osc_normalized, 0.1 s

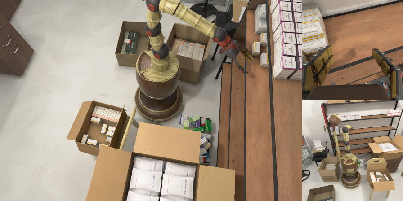R 606 -182 1175, 78 -24 -58, -30 -95 0, 96. Base. Camera 212 -1007 2323, -12 39 -91, 98 18 -5

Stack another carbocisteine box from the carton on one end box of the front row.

[-0.009, -0.187, -0.020, -0.006, -0.006, -0.064, -0.45, 0.000, 0.000, 0.000]
